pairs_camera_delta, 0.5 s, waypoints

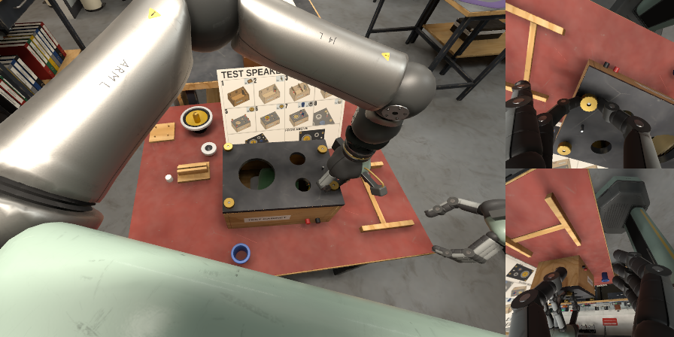R 430 145 508, -56 38 73, -12 84 -52, 70, tips 0 -45 145, 23 44 147, 0 43 147, -23 43 147. L 211 42 575, 0 53 85, -91 35 -22, 20, tips 0 18 144, 23 -90 139, 0 -19 146, -23 -89 139. Base. Camera 1472, 0 -53 -85

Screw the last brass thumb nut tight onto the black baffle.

R: position x=+0 y=-1 z=+0 rotation rx=-0.5 ry=+0.2 rz=+0.0 grip=+1 thumb thumb_x=+0 thumb_y=+0 thumb_z=+0 index index_x=+0 index_y=+0 index_z=+0 middle middle_x=+0 middle_y=+0 middle_z=+0 ring ring_x=+0 ring_y=+1 ring_z=+0 | L: position x=+0 y=+0 z=-1 rotation rx=-0.5 ry=+32.0 rz=+51.8 grip=-14 thumb thumb_x=+0 thumb_y=-26 thumb_z=-13 index index_x=+0 index_y=+6 index_z=+3 middle middle_x=+0 middle_y=+41 middle_z=-24 ring ring_x=+0 ring_y=+11 ring_z=+5 | base forward=+0 left=+0 turn_left=+0.0
